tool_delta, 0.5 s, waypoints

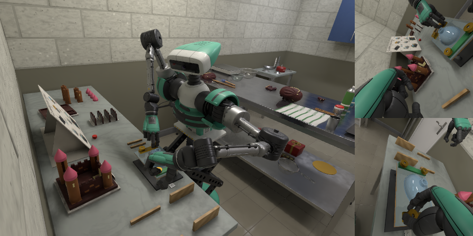R -73 566 844, 0 100 2, 14 2 -99, 12, tips 28 38 122, 25 63 126, 6 67 126, -10 43 56, -22 42 51. L -41 470 488, -40 91 -13, 62 17 -77, 16, tips 17 -26 107, 17 -69 108, 6 -44 74, -10 -40 66, -21 -39 60. Base. Camera 658, 3 45 89, 100 -7 0

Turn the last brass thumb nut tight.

R487499502500499519488t489508497i497490498m500488496r500500500l500500500 L497496502500500500499t500501500i500500500m500500500r500500500l500500499 B500500500
